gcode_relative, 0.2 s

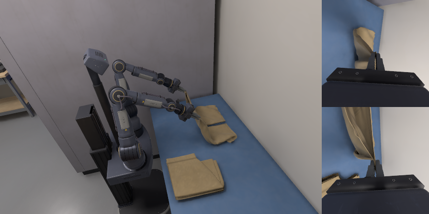R 518 -69 258, 77 0 -64, 64 0 77, 4. L 520 281 260, 77 0 -64, 64 0 77, 3. Base. Camera 234 -966 1049, 5 81 -58, 98 -17 -14

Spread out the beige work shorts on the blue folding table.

T1 G91 G1 X-27.8 Y0.0 Z-26.2 A0.1 B3.2 C0.1 S5.9
T2 G91 G1 X-29.0 Y0.2 Z-27.3 A0.0 B3.5 C0.0 S4.9
